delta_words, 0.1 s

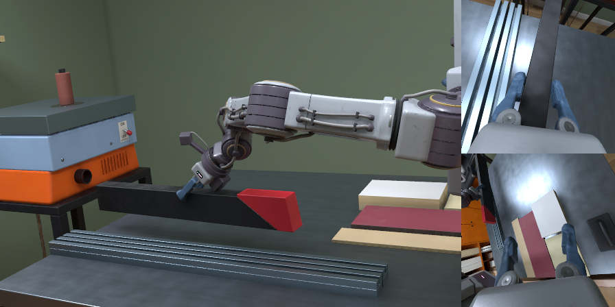R 524 186 1390, -68 73 7, 53 42 74, 72. L -121 342 1230, -63 65 42, 55 -1 84, 39. Base. Camera 468, -2 21 98, 100 9 0

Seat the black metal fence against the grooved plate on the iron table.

R left 1 L left 23 down 31 near 16 ccw 5 close 39 B500500500
